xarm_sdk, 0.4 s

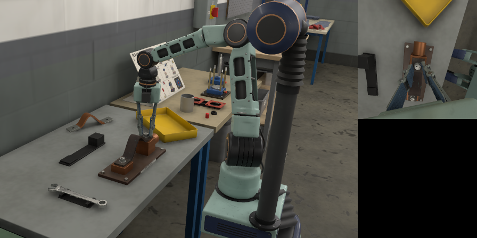R 432 -140 105, -1 1 -100, -94 -33 0, 25. Base. Camera -143 1113 704, 31 -88 -37, -93 -36 7
arm.set_servo_cartesian([432.5, -140.0, 104.7, 179.8, 0.7, -70.7])
arm.set_gripper_position(157)
base.move(0.0, 0.0, 0.0)

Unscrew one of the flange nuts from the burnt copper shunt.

arm.set_servo_cartesian([432.5, -140.0, 104.8, 179.7, 0.2, -98.9])
